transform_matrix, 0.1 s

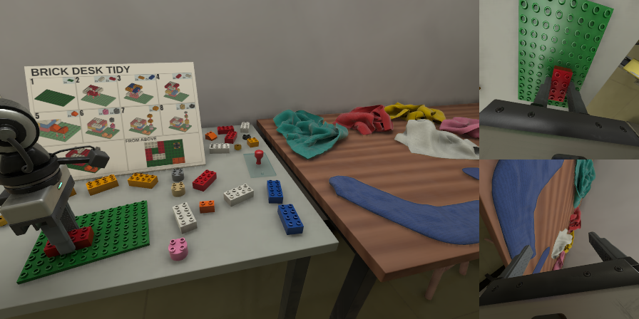R 416 -441 134, 91 0 -42, 38 44 81, 110. L 393 300 26, 0 0 -100, -93 -38 0, 30. Base. Head 0 30. Camera 130 0 336, 87 0 -50, 0 -100 0
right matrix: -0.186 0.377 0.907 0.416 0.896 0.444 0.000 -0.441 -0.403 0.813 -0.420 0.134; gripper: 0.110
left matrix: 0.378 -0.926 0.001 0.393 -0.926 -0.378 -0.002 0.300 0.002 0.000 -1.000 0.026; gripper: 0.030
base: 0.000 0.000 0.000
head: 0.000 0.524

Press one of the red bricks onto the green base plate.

right matrix: -0.187 0.377 0.907 0.416 0.896 0.445 0.000 -0.441 -0.404 0.813 -0.420 0.133
left matrix: 0.378 -0.926 0.001 0.392 -0.926 -0.378 -0.002 0.300 0.002 0.000 -1.000 0.026; gripper: 0.050
head: -0.002 0.523
